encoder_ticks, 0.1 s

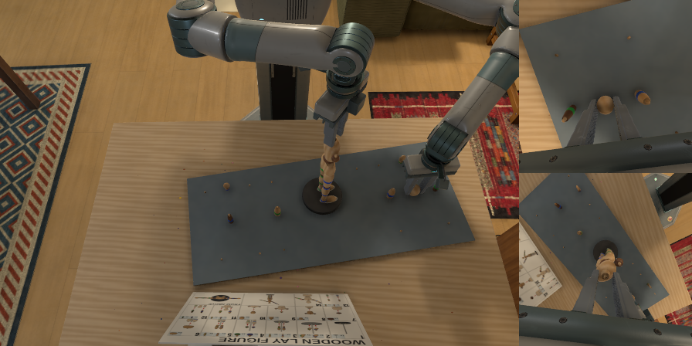R joints 109 -3 -86 65 -74 100 16, 620 120 338, 0 0 -100, -81 58 0, 26. L joints 103 53 -123 97 -85 66 46, 608 390 38, 0 0 -100, 10 -100 0, 31. Torso joints 761. Base. Camera 1128 7 1089, -48 -6 -88, -3 100 -6
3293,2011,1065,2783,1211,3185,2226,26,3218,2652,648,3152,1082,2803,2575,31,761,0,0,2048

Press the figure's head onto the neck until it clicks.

3295,2010,1066,2779,1212,3188,2223,26,3220,2653,648,3152,1083,2805,2575,21,761,0,0,2048
